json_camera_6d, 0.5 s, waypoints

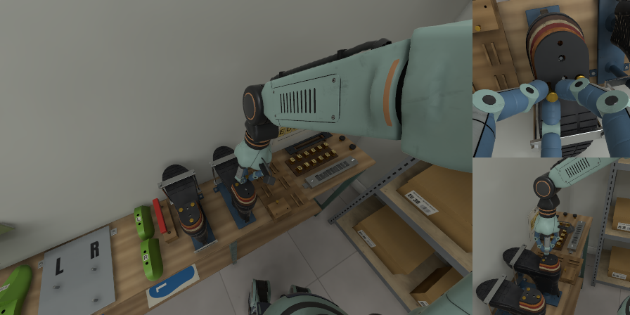R 33 55 539, -10 62 77, -98 -21 4, 8, tips 0 -12 147, 11 7 147, -9 5 146. Base. Camera 1519, 0 -60 -80
{"arm": {"position": [0.033, 0.055, 0.539], "rotation": [-0.191, 0.752, -0.631, -0.976, -0.212, 0.043], "gripper": 0.008, "thumb": [0.000, -0.012, 0.147], "index": [0.011, 0.007, 0.147], "middle": [-0.009, 0.005, 0.146]}, "base": [0.000, 0.000, 0.000]}

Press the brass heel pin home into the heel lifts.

{"arm": {"position": [0.032, 0.053, 0.537], "rotation": [-0.192, 0.760, -0.621, -0.978, -0.197, 0.062], "gripper": 0.013, "thumb": [0.000, -0.014, 0.147], "index": [0.013, 0.007, 0.147], "middle": [-0.012, 0.007, 0.146]}, "base": [0.000, 0.000, 0.000]}
